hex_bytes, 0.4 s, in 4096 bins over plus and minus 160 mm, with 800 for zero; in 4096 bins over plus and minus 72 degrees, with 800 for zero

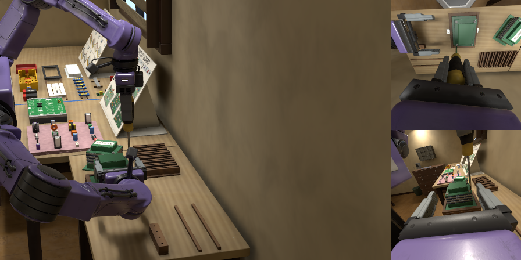R -195 669 1528, -27 0 96, 96 -1 27, 94. L -176 552 1611, 1 100 0, -6 0 100, 33. Base. Camera 1591, 1 35 94, 100 -2 0

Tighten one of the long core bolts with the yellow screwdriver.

80080080080080080000082D7FE802802804C0BFFF800800800
